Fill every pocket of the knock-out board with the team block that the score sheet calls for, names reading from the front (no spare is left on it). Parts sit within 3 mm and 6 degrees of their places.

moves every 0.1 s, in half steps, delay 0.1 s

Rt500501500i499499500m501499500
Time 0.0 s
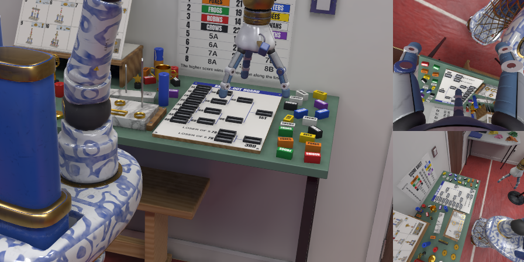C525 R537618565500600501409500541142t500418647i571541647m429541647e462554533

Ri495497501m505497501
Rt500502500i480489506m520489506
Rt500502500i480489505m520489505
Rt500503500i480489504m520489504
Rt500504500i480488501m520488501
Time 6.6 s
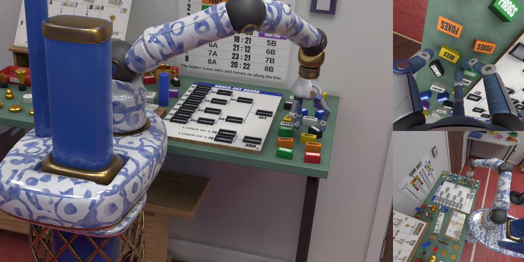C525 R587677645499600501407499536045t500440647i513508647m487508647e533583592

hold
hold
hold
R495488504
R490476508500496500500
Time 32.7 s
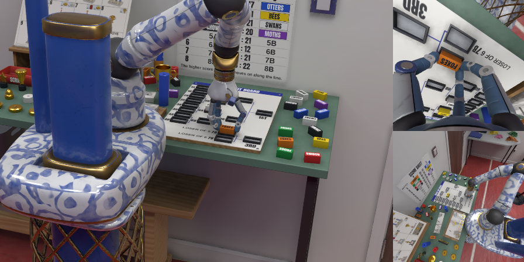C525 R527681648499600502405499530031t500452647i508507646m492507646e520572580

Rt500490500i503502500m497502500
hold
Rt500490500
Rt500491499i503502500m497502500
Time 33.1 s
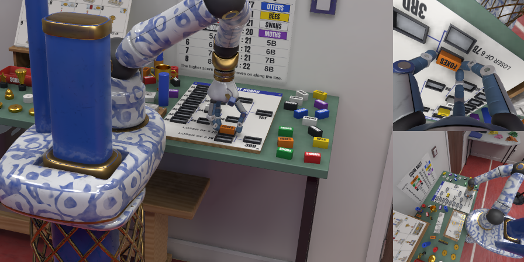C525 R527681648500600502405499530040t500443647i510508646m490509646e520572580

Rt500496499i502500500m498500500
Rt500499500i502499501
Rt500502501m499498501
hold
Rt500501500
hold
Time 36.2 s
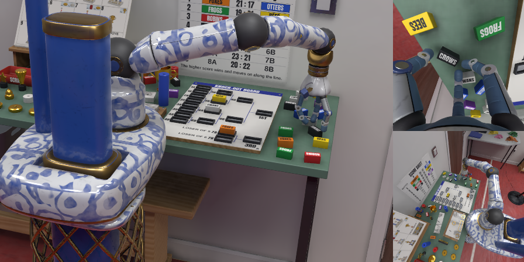C525 R597681661500600500455500589044t500440647i513508647m487508647e538599608

R500518500502500499500
R500510500
hold
hold
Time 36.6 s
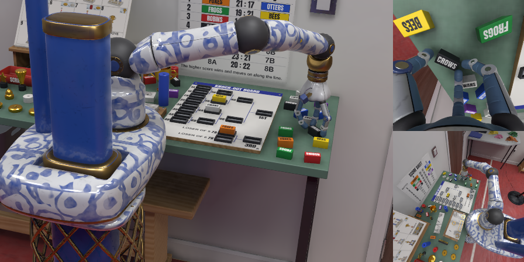C525 R597685661500600501455499589044t500440647i513508647m487508647e539601607

hold
Rt500512500i495497498m505497498
hold
Rt500512500i495497498m505497498
Rt500511499i496497498m505497498
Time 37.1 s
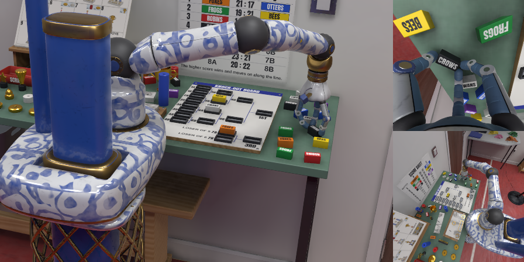C525 R597685661500600501455499589034t500449647i510506646m490506646e539601607

Rt500512499i496496499m504496498
Ri498496499
Rm501495499
hold
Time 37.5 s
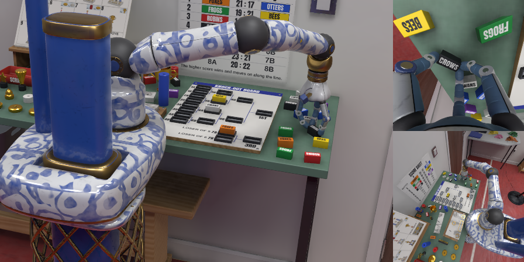C525 R597685661500600501455499589031t500451647i508507646m492507646e539601607

Ri499495499m500495499
Ri500495499
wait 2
R496488500500506500500
R486474497500516500500
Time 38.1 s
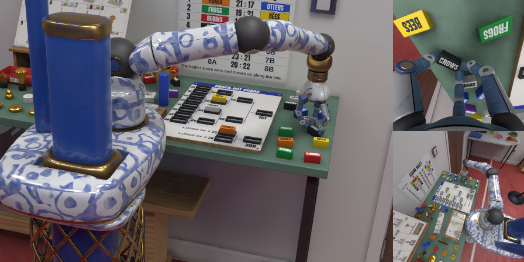C525 R597684661500600501455499589031t500451647i508507646m492507646e539600607

R468452490500536500500
R450438484500556500500
R432444478500574500500e466416464
R424462473499586503500e458416468
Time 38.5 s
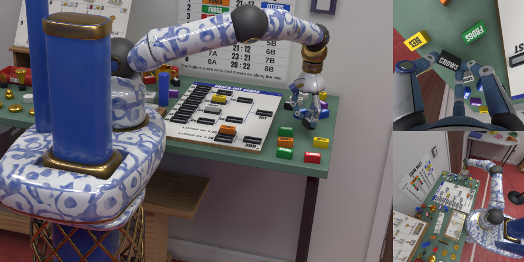C525 R589674659501600501486499599031t500451647i508507646m492507646e533585600

R420480469502590504500e456424473
R419494467502592504500
R416498464501592502500
R415498462501592502500
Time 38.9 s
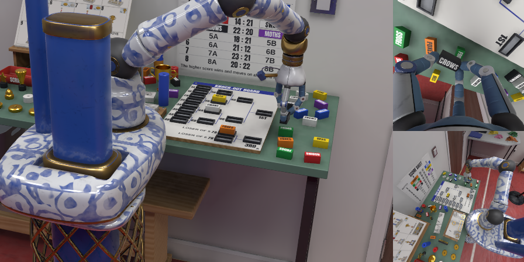C525 R572671652501600501550499586031t500451647i508507646m492507646e523569595

R413500458502592504500
R412500456502592504500e444446485
R411502457501592502500
R408506456501590502500e438450498
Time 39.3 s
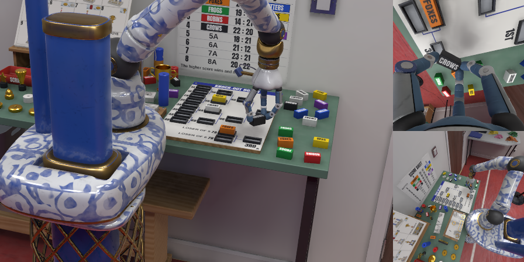C525 R553671643501600502594499535031t500451647i508507646m492507646e509556593

R414520460501582502500e455466495
R427534465501568502500e477486492
R451532477502546504500e495498493
R474522489501524502500e502504495
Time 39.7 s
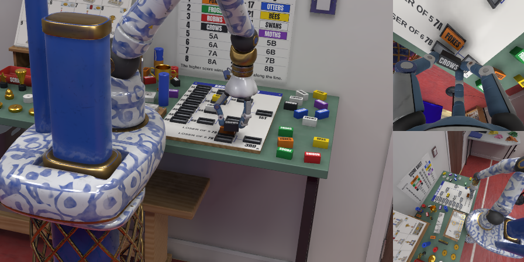C525 R537675635501600502599499484031t500451647i508507646m492507646e503551592

R490510496
hold
hold
hold
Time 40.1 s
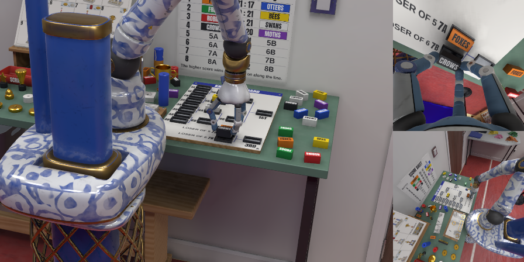C525 R534678634501600502596500474031t500451647i508507646m492507646e503551592

hold
R500502500
R500504500498500501500
R501508502
R501510502e513508495
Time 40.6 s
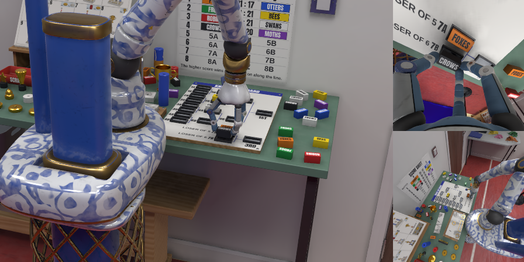C525 R534679634500600501596500474031t500451647i508507646m492507646e504552592

R500510500e512510488
R499510498e511510491
R500510500e509508496
R500510500
